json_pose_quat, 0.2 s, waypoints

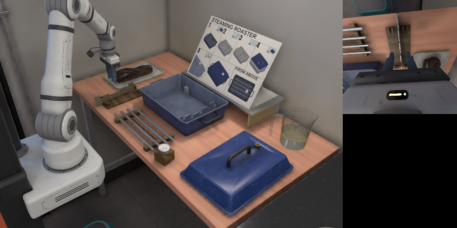R 440 312 989, 0 0 -100, 0 100 0, 32. Base. Camera -194 -1014 1781, 49 66 -57, 80 -60 -2
{"arm": {"position": [0.440, 0.312, 0.989], "rotation": [0.000, 0.000, -1.000, 0.001], "gripper": 0.032}, "base": [0.000, 0.000, 0.000]}

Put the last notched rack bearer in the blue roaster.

{"arm": {"position": [0.441, 0.312, 0.965], "rotation": [-0.008, 0.000, -1.000, 0.002], "gripper": 0.023}}
